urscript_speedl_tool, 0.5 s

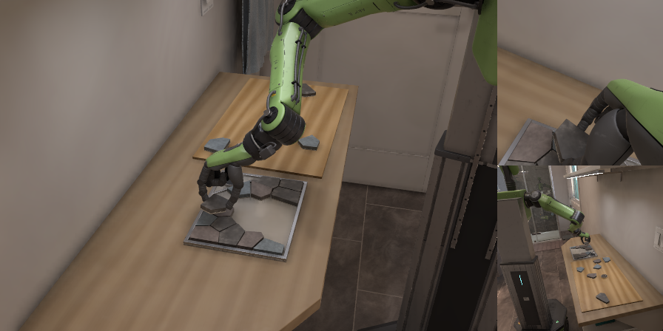R -63 664 928, -17 97 -17, -94 -10 33, 25, tips 16 18 124, 15 73 125, 6 45 63, -10 43 56. Base. Camera 732, 0 53 85, 100 -1 0

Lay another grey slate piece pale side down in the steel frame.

speedl(in_tool([-0.029, -0.150, -0.052, 0.00, -0.05, 0.85]), a=5)
rq_move(228)
set_thumb([0.000, 0.000, 0.000])
set_index([0.000, 0.000, 0.000])
set_middle([0.000, 0.000, 0.000])
set_ring([0.000, 0.000, 0.000])
set_base([0.000, 0.000, 0.000])
